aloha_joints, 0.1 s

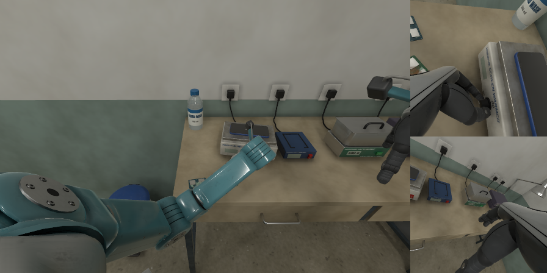R joints 111 13 -76 90 63 -97 72, 567 -10 267, 0 0 -100, 100 0 0, 96, tips 15 -12 123, 21 106 124, 4 106 125. L joints 40 9 -16 95 -14 -97 167, 635 291 32, 89 6 -46, 40 -58 71, 6, tips 15 -31 124, 15 -61 125, 6 -44 73. Torso joints 226. Camera 164 61 495, 57 56 -60, 70 -71 0
[0.691, 0.162, -0.278, 1.665, -0.252, -1.691, 2.919, 0.07, 0.015, -0.031, 0.124, 0.015, -0.061, 0.125, 0.006, -0.044, 0.073, 1.939, 0.228, -1.325, 1.570, 1.103, -1.685, 1.256, 1.00, 0.015, -0.012, 0.123, 0.021, 0.106, 0.124, 0.004, 0.106, 0.125, 0.226]

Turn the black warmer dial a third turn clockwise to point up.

[0.738, 0.157, -0.331, 1.608, -0.307, -1.754, 2.886, 0.00, 0.017, -0.046, 0.119, 0.018, -0.046, 0.120, 0.006, -0.044, 0.070, 1.938, 0.229, -1.325, 1.570, 1.103, -1.685, 1.256, 1.00, 0.015, -0.012, 0.123, 0.021, 0.106, 0.124, 0.004, 0.106, 0.125, 0.227]
